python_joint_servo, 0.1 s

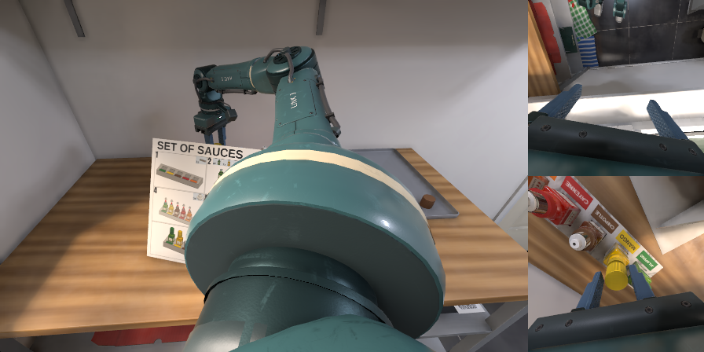R joints -32 104 10 58 -68 77 167, 356 -693 1020, 1 -1 -100, 28 96 0, 44. L joints 135 35 -114 86 126 -97 46, 459 189 1254, 0 0 -100, 0 100 0, 110. Torso joints 455. Base. Head -76 36. Camera 51 -85 1398, 20 -78 -59, -97 -25 0
right.servo_j([-0.560, 1.807, 0.180, 1.008, -1.185, 1.345, 2.910])
right.gripper.move(0.044)
left.servo_j([2.361, 0.609, -1.983, 1.509, 2.193, -1.696, 0.804])
left.gripper.move(0.110)
torso.move(0.455)
base.move(0.000, 0.000, 0.000)
head.move(-1.322, 0.633)

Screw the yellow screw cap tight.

right.servo_j([-0.563, 1.803, 0.189, 1.007, -1.190, 1.348, 2.774])
